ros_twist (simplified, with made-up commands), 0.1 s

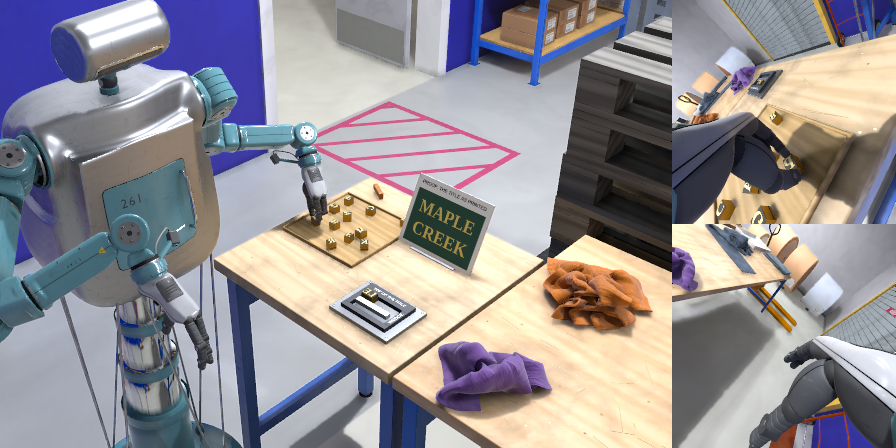R 449 -164 279, 0 0 -100, 100 0 0, 96, tips 15 -12 123, 21 106 124, 4 106 125. L 24 557 31, 0 0 -100, -94 33 0, 11, tips 15 -29 124, 15 -66 125, 6 -44 74. Base. Camera 1453 -781 1274, -60 59 -54, 71 71 -1

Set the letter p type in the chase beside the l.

right_twist: {linear: {x: 0.000, y: 0.000, z: 0.000}, angular: {x: 0.00, y: 0.00, z: 0.00}}
right_gripper: {position: 0.096}
right_thumb: {thumb_x: 0.000, thumb_y: 0.000, thumb_z: 0.000}
right_index: {index_x: 0.000, index_y: 0.000, index_z: 0.000}
right_middle: {middle_x: 0.000, middle_y: 0.000, middle_z: 0.000}
left_twist: {linear: {x: 0.000, y: 0.000, z: 0.000}, angular: {x: 0.00, y: 0.00, z: 0.00}}
left_gripper: {position: 0.008}
left_thumb: {thumb_x: -0.010, thumb_y: 0.025, thumb_z: 0.001}
left_index: {index_x: 0.000, index_y: -0.032, index_z: -0.001}
left_middle: {middle_x: 0.000, middle_y: 0.000, middle_z: 0.000}
cmd_vel: {linear: {x: 0.000, y: 0.000}, angular: {z: 0.00}}
